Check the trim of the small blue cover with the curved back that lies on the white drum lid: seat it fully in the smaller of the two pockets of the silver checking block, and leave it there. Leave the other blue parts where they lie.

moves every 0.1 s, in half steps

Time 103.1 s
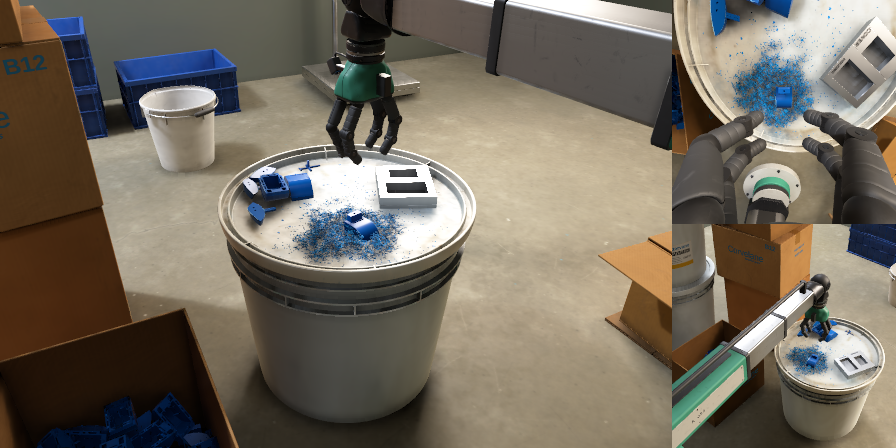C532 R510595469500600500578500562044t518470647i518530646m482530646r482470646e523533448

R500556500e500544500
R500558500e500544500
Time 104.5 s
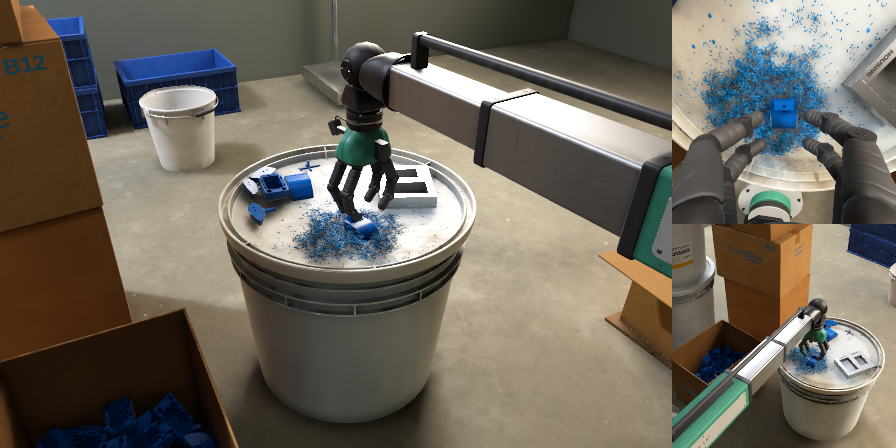C532 R510620469500600500578500562044t518470647i518530646m482530646r482470646e523559448

R495500509500508500500
hold
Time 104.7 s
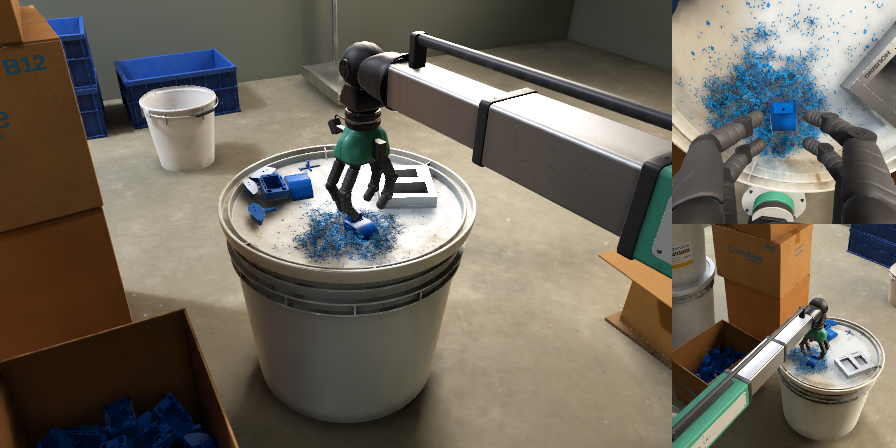C532 R509620470500600500580500560044t518470647i518530646m482530646r482470646e522559449

R499500502
hold
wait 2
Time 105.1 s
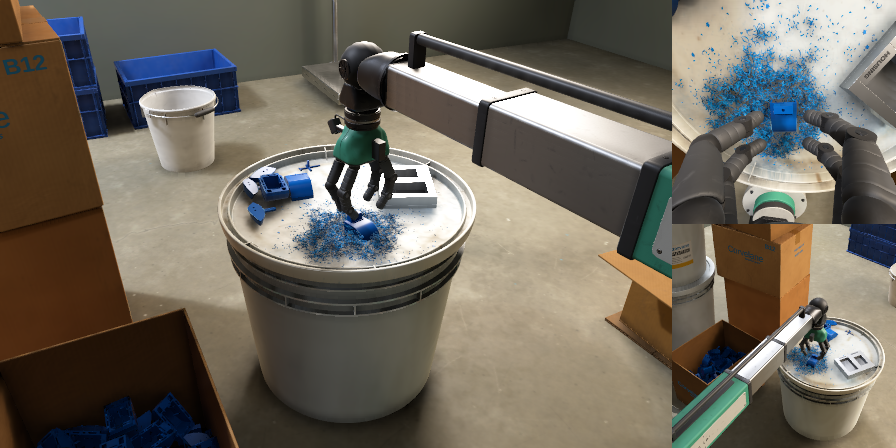C532 R509620470500600500580500560044t518470647i518530646m482530646r482470646e522559449

R500504500
R500518500e500518500
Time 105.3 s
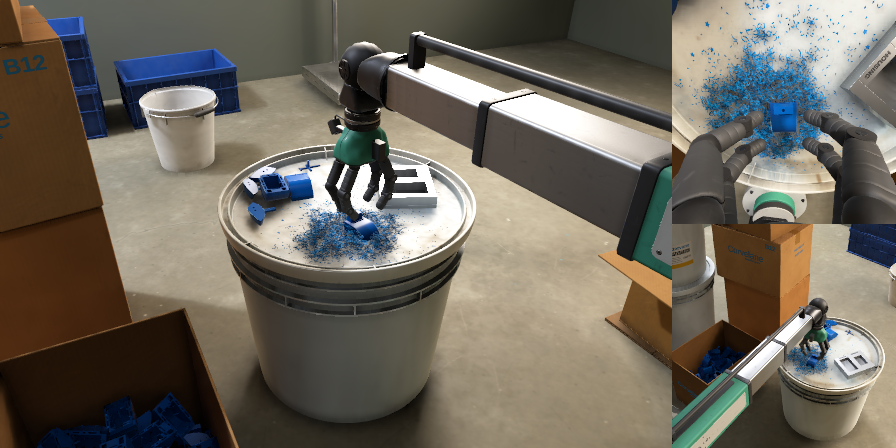C532 R509621470500600500580500560044t518470647i518530646m482530646r482470646e522559449

R500530500e500530500
R500534500e500532500
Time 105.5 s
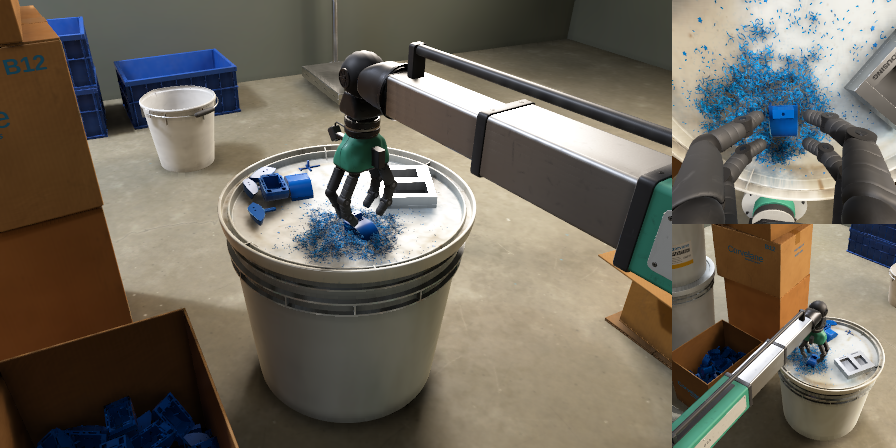C532 R509625470500600500580500560044t518470647i518530646m482530646r482470646e522562449

R500522500e500522500
hold
